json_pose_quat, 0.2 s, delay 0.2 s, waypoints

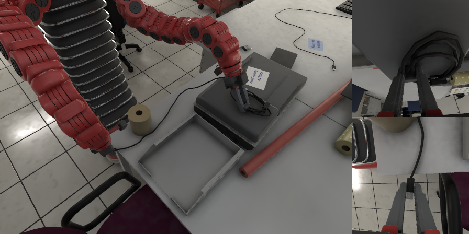R 563 -261 36, -22 18 -96, 95 -17 -25, 14. L 812 191 138, 63 -2 -78, 4 100 0, 19. Camera 981 -352 730, -42 43 -80, 69 72 2
{"right": {"position": [0.563, -0.261, 0.036], "rotation": [0.141, -0.764, -0.629, 0.029], "gripper": 0.014}, "left": {"position": [0.812, 0.191, 0.138], "rotation": [0.332, 0.018, 0.943, -0.005], "gripper": 0.019}}

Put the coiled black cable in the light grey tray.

{"right": {"position": [0.563, -0.261, 0.037], "rotation": [0.139, -0.764, -0.629, 0.027], "gripper": 0.000}, "left": {"position": [0.794, 0.135, 0.171], "rotation": [0.331, 0.068, 0.941, -0.025], "gripper": 0.000}}
